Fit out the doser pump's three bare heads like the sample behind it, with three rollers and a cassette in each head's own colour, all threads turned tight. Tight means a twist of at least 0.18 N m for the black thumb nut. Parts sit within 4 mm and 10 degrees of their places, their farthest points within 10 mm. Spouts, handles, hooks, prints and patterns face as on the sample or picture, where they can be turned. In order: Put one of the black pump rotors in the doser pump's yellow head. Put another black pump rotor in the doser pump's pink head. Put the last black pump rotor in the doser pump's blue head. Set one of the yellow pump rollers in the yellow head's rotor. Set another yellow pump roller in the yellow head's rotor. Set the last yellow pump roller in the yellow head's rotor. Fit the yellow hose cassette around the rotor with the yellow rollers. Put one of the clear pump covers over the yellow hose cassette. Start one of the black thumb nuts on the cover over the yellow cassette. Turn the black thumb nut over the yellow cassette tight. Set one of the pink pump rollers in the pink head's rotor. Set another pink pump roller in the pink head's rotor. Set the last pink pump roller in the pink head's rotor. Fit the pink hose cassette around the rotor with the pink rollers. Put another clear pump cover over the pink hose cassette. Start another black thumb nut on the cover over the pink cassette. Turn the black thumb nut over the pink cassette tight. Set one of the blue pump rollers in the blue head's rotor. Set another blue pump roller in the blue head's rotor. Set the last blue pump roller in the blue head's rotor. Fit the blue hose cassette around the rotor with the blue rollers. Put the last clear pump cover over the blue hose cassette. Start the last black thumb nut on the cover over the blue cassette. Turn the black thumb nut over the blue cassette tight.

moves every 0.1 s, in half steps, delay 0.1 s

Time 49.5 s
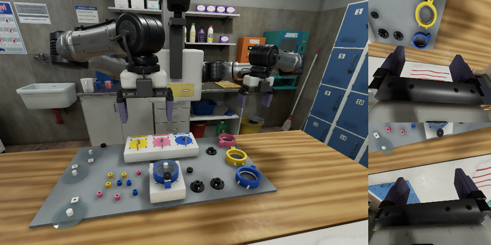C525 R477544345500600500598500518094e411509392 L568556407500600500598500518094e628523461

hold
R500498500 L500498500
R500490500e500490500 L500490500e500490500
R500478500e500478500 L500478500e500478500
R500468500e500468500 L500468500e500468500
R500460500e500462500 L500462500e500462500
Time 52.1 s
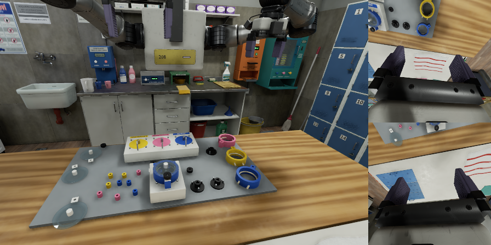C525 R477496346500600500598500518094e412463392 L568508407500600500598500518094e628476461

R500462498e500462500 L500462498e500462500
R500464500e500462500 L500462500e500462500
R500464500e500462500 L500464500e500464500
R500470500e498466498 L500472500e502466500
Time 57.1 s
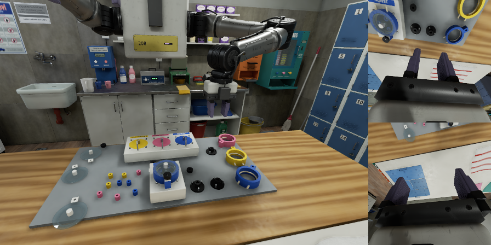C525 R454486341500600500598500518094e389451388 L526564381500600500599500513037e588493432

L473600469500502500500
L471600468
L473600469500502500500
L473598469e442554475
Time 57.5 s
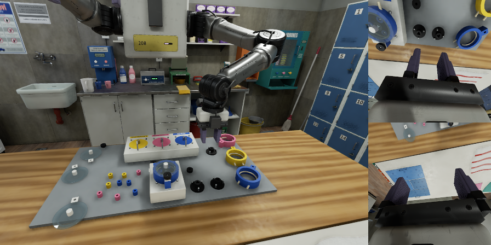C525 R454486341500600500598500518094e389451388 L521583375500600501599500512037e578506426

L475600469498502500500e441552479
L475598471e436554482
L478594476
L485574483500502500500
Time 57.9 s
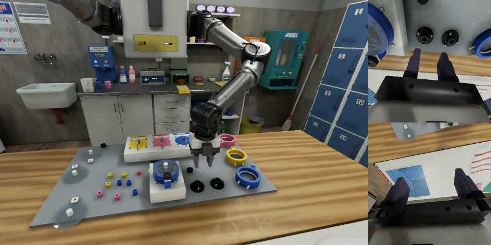C525 R454486341500600500598500518094e389451388 L516603369500600500599500511037e564517422

L492552488
L499526494
hold
hold
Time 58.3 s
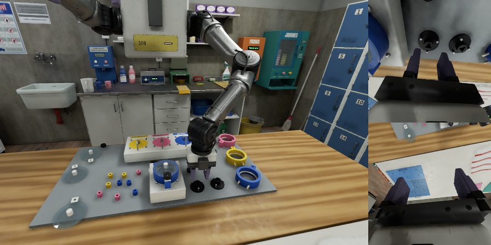C525 R454486341500600500598500518094e389451388 L515610368500600500600500510037e559522422

hold
L500500500
hold
L499504496
L498508491
L496512489
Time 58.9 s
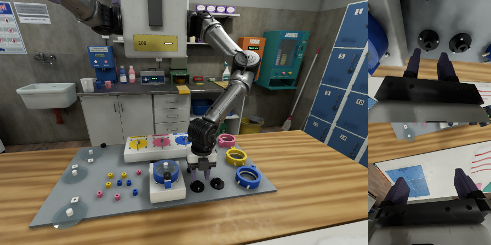C525 R454486341500600500598500518094e389451388 L515611367500600500600500510037e558522422

L496512491500498500500
L497520493
L498528498
L500536500
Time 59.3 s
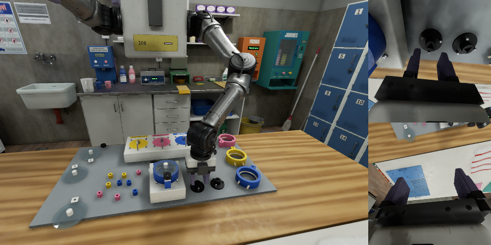C525 R454486341500600500598500518094e389451388 L514615366500600500599500511037e555525422

L500536502
L500532500
L500526500
L500516500
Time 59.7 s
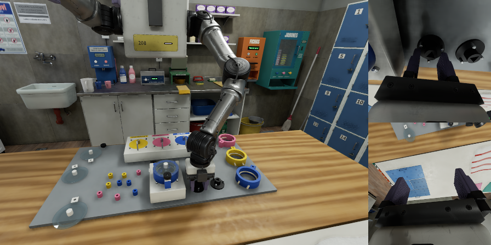C525 R454486341500600500598500518094e389451388 L514622366500600500599500511037e550529423

hold
hold
L500500500500500500463
hold
hold
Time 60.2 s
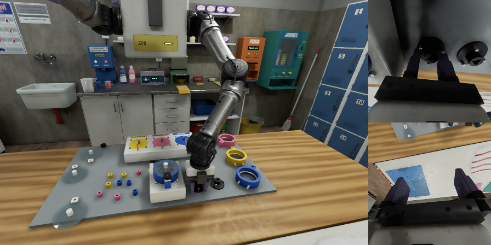C525 R454486341500600500598500518094e389451388 L514623366500600500599500511037e550530423

hold
hold
hold
hold
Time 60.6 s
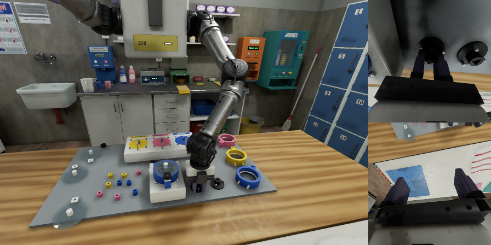C525 R454486341500600500598500518094e389451388 L514623366500600500599500511021e550530423

hold
L500476500
L498450500e534466492
L496420501e549446489
L486404510500496500500e551442489
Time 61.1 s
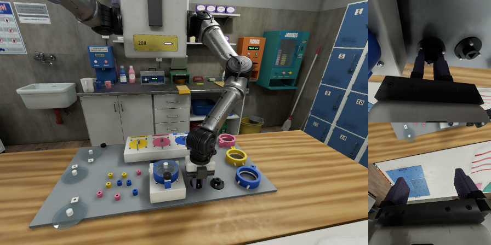C525 R454486341500600500598500518094e389451388 L514611366500600500599500511021e556524421

L466404528500492500500e544446492
L447416545502486500500e528458493
L430434560502482500500
L421448567500478500500
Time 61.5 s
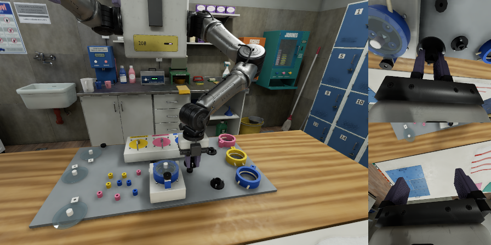C525 R454486341500600500598500518094e389451388 L502595376500600500598500522021e563515420

L416462572500478500500
L411472573502478500500
L409482575502478500500e464512487
L411486575500476500500e457516488
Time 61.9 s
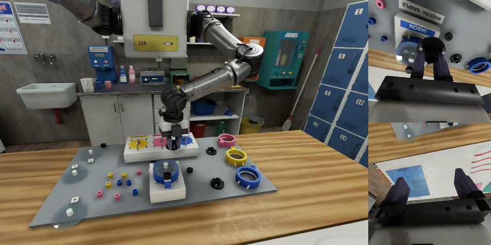C525 R454486341500600500598500518094e389451388 L486590389500600500594500535021e558516418

L411492575500476500500e451524491
L411498575500476502500e442532495
L411506575500476500500e435538498
L411510575500476500500e431540502
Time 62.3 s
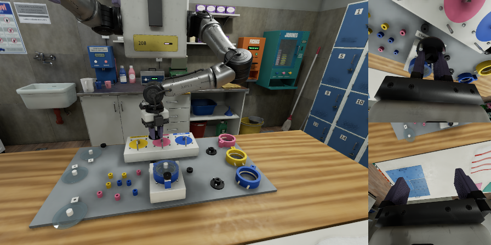C525 R454486341500600500598500518094e389451388 L468589405500600500586500551021e546522417

L411518573502478500500e426546507
L416526570502480502500e426548513
L437540554500484500500e440544517
L461548534500488500500e458538521
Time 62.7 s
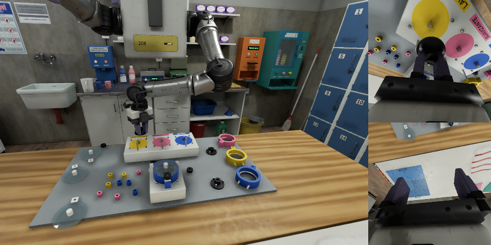C525 R454486341500600500598500518094e389451388 L451594419500600500578500563021e532531419

L483546515e476528518
L495538505e490518512
L500522500
hold
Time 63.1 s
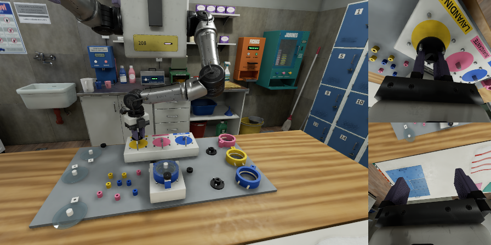C525 R454486341500600500598500518094e389451388 L449602421500600500576500565021e528536422

hold
hold
L502504500
L502508500
L502512500
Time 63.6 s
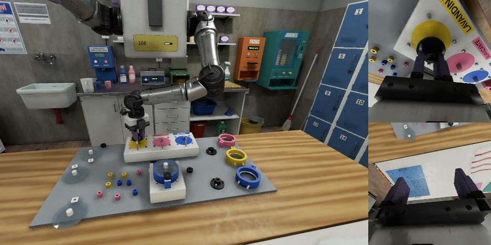C525 R454486341500600500598500518094e389451388 L449603421500600500576500565021e529536422

L500512500
L500512500
L500512500
L500516500
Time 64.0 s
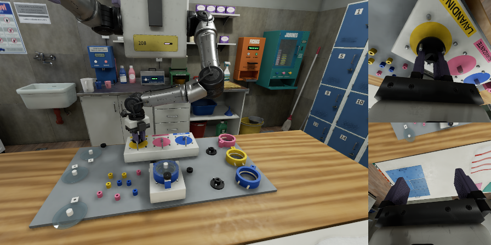C525 R454486341500600500598500518094e389451388 L449606421500600500576500565021e528537423

L500518500
L500518500
L500516500
L500510500
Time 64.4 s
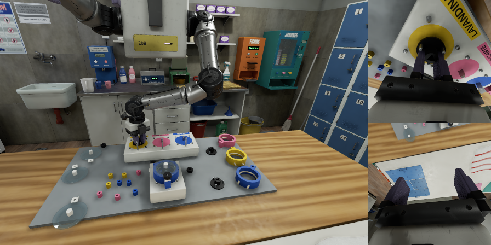C525 R454486341500600500598500518094e389451388 L449609421500600500576500565021e528539424

L500504500
hold
hold
L500500500500500500510
L500500500500500500509
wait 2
